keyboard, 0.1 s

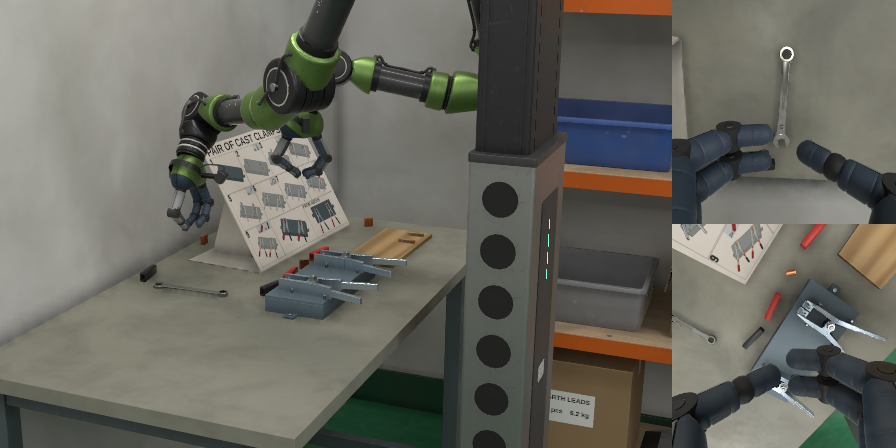R -70 521 2138, 0 100 0, 97 0 25, 4, tips 0 -11 129, 12 10 131, -12 10 131. L -297 614 2080, -1 100 -2, -41 -2 -91, 18, tips 0 18 130, 12 -17 131, -12 -16 131. Base. Camera 1549, 0 28 96, 100 0 0

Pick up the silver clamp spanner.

R> f5 L> f5
